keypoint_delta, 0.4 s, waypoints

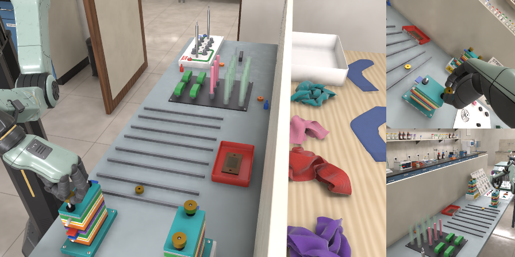R -287 539 493, 0 100 0, 99 0 -16, 18, tips 20 36 148, 31 72 149, 8 73 150, -14 52 68. Base. Camera 731, -1 59 81, 100 1 0

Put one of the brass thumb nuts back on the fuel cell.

R496503496513499497484499502t501515496i499493498m500492497r500499500 B500500500
